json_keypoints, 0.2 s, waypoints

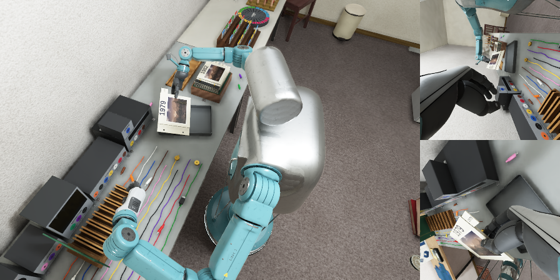R 476 -255 216, -23 97 -6, 30 1 -95, 1, tips 15 37 124, 23 53 125, 6 53 124. L 468 293 301, 60 -33 -73, 25 94 -21, 15, tips 15 -32 125, 24 -62 125, 6 -62 126. Base. Camera 174 541 1110, 8 -55 -83, -97 -22 5
{"right": {"points": [503.9, -371.3, 223.6, 472.7, -255.0, 225.9, 479.0, -254.8, 206.1], "thumb": [15.2, 37.0, 124.2], "index": [23.4, 52.8, 125.1], "middle": [6.0, 52.7, 124.4]}, "left": {"points": [395.9, 332.3, 388.3, 472.3, 309.8, 296.9, 463.4, 276.6, 304.4], "thumb": [15.1, -31.6, 124.6], "index": [23.9, -61.7, 125.5], "middle": [6.1, -62.0, 125.6]}, "base": [0.0, 0.0, 0.000]}

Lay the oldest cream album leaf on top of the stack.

{"right": {"points": [495.4, -397.4, 219.3, 474.7, -278.8, 218.4, 478.1, -280.0, 198.8], "thumb": [17.4, 53.0, 118.1], "index": [21.5, 44.6, 121.7], "middle": [5.5, 46.5, 121.6]}, "left": {"points": [396.0, 332.3, 388.3, 472.5, 309.8, 297.0, 463.6, 276.5, 304.5], "thumb": [14.8, -32.0, 125.1], "index": [23.7, -61.8, 125.9], "middle": [6.1, -62.2, 125.7]}}
